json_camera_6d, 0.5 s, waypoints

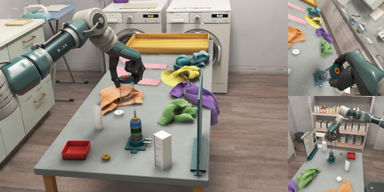R -53 -45 1106, 5 91 40, 84 -25 48, 39, tips 15 19 124, 24 73 125, 6 73 125, -10 43 56, -22 42 51. Base. Camera 629, -5 -91 -41
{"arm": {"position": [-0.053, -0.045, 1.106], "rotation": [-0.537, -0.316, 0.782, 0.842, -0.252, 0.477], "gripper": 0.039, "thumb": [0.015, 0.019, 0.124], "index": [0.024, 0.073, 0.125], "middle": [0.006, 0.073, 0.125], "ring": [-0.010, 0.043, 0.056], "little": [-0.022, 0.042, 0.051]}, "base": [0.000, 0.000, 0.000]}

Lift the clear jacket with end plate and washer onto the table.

{"arm": {"position": [-0.123, -0.006, 1.144], "rotation": [-0.537, -0.316, 0.782, 0.842, -0.251, 0.477], "gripper": 0.024, "thumb": [0.016, 0.033, 0.122], "index": [0.022, 0.066, 0.124], "middle": [0.006, 0.067, 0.124], "ring": [-0.010, 0.043, 0.056], "little": [-0.022, 0.042, 0.051]}, "base": [0.000, 0.000, 0.000]}
